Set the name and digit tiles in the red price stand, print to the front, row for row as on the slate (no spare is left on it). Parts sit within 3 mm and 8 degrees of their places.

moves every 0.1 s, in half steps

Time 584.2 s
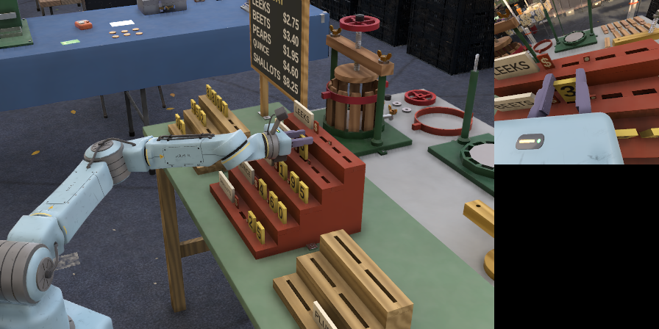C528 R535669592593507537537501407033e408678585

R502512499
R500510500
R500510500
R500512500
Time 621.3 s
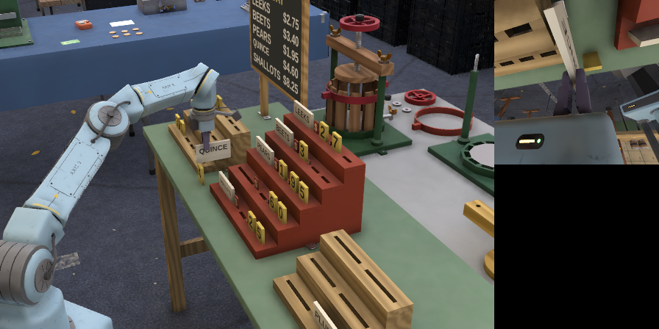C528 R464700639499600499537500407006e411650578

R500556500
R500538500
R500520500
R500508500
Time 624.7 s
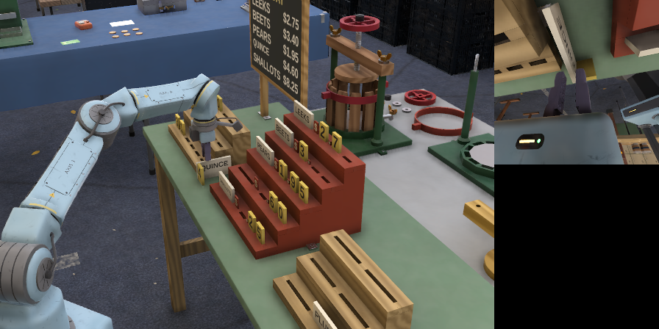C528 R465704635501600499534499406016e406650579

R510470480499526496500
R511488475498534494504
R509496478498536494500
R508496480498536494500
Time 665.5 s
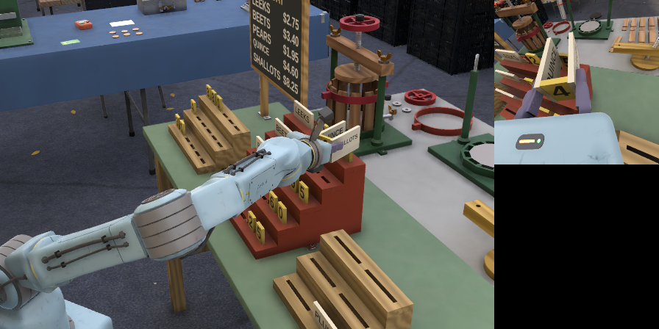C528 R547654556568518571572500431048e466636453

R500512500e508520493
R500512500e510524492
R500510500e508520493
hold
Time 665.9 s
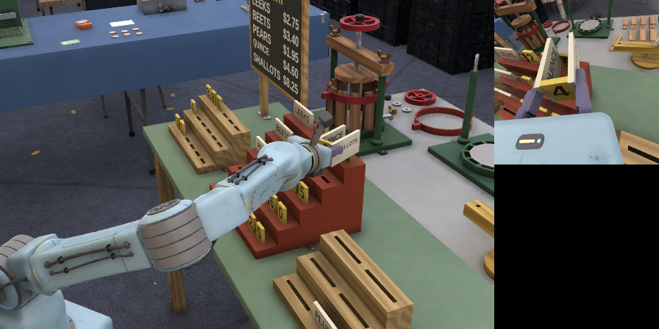C528 R547657556568518571572500431048e467640451

hold
R500500500
R502502499500496500500
R506500498500490500500
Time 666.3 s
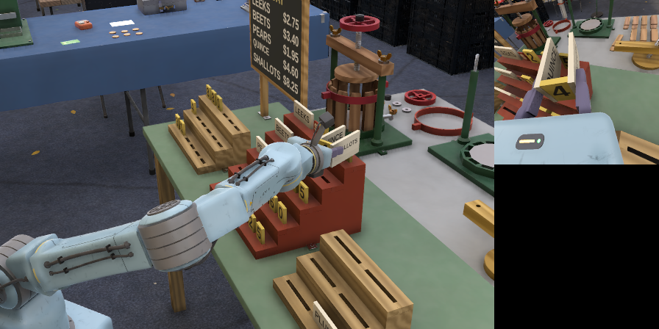C528 R547657556567518572574500432048e468640451

R511500496500480500500
R517500494500472500500
R519498493500472500500
R515498495502478499500
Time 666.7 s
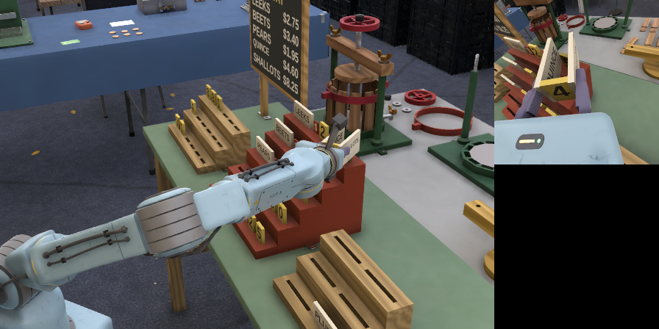C528 R551657555554518582584500445048e466636455

R508498497500486500500
hold
hold
hold
hold
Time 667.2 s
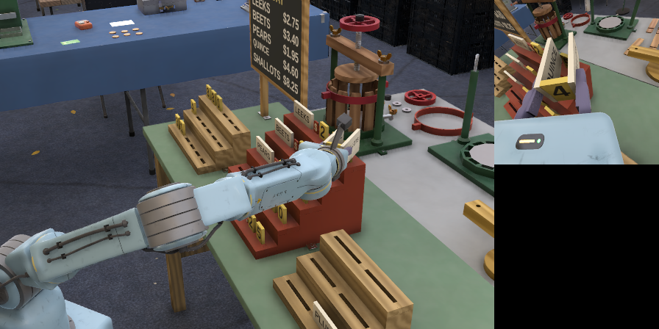C528 R552657555548519586587500451048e467634457

R500500500
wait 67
R500498500
R500488500
R500478500
R500472500
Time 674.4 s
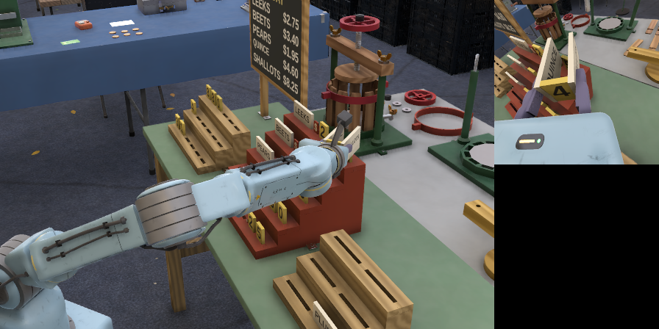C528 R552655555548519586587500451048e466633457

R500468500
R499460503
R498460501
R500474500
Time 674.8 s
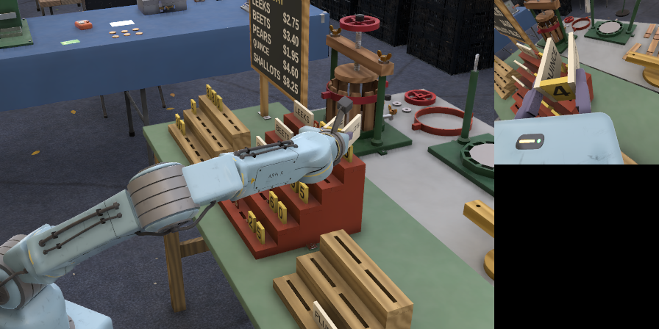C528 R551647555548519586587500451048e463627461

hold
hold
hold
hold
B500500501
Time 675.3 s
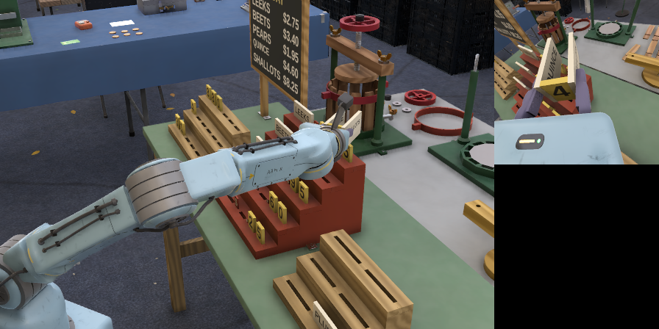C528 R552645555548519585587500451048e462626461

B500500504
B500500507
B500500509
B500500511
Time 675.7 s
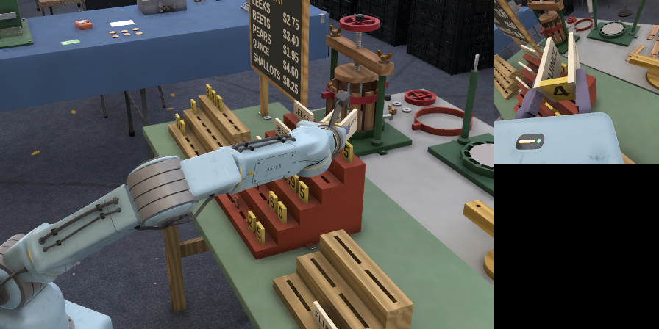C528 R550646559547519587588500453048e463626463

B500500514
B500500515
B500500516
B500500516
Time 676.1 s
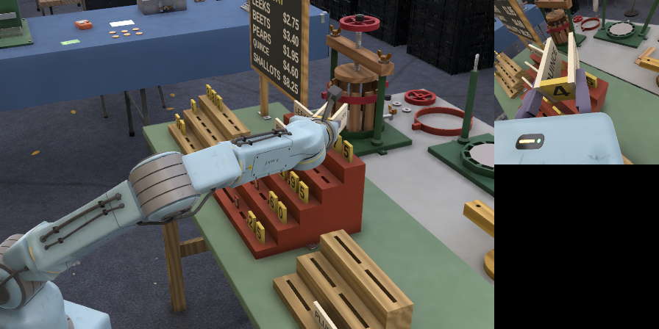C528 R546646565543519588590500456048e463626467

B500500517
B500500516
B500500515
B500500514
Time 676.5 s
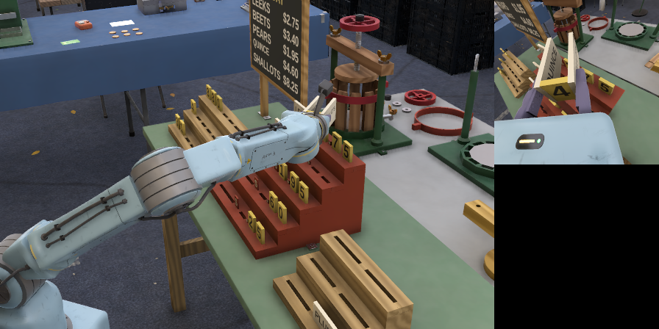C528 R541646575538519591592500461048e463626471

B500500513
B500500510
B500500507
B500500505
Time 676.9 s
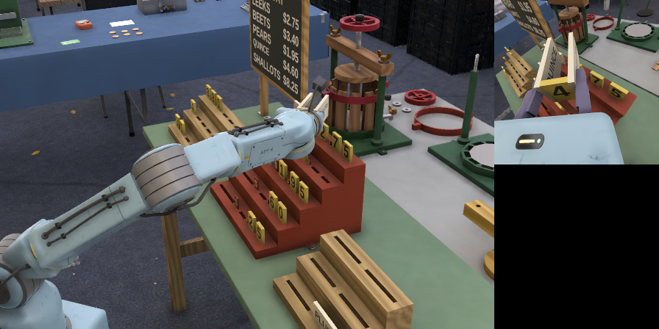C528 R538646579536519592593500464048e463626474

hold
B500500502
B500500503
B500500506
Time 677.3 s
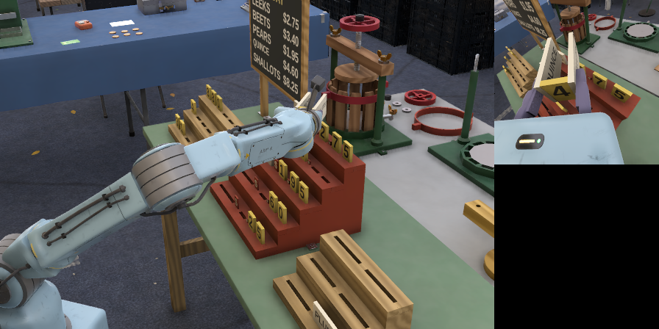C528 R537646581535519592594500465048e463626474

B500500508
B500500511
B500500513
B500500514
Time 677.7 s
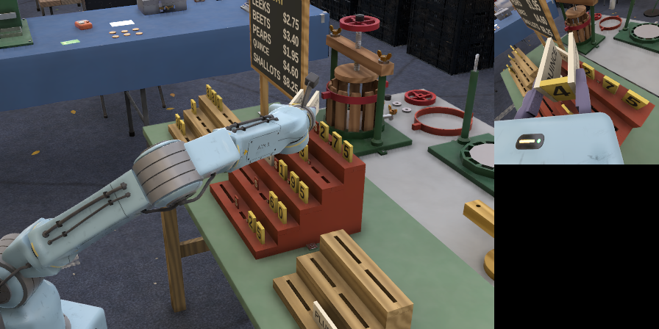C528 R534646585532519593595500467048e463626477

B500500515
B500500516
B500500517
B500500517
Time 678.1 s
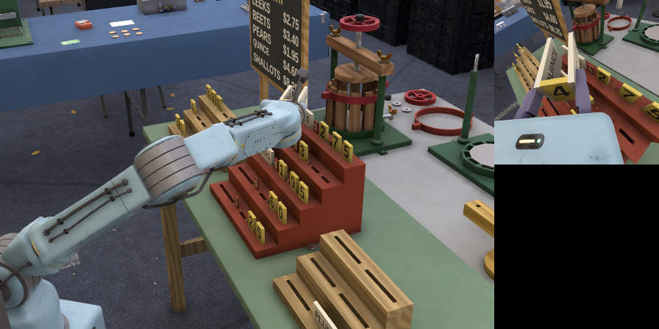C528 R527646594527519594596500473048e463626481

B500500516
B500500514
B500500513
B500500512
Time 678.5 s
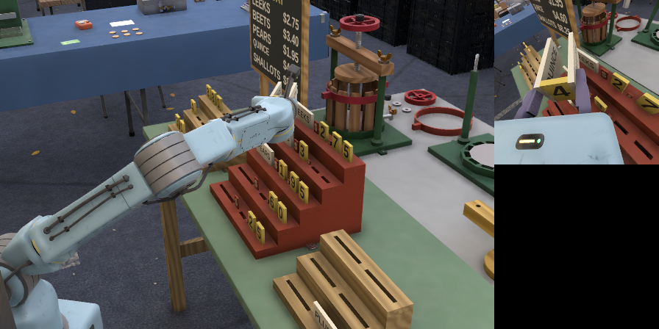C528 R523646600523519595597500476048e462626485

B500500511
B500500508
B500500505
B500500503
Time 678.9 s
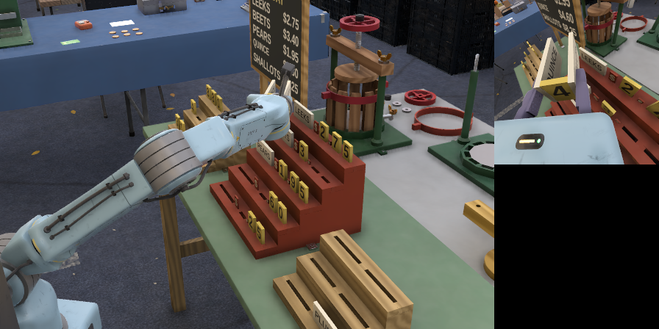C528 R519646604521519596598500479048e462626488

B500500503
B500500505
B500500508
B500500506
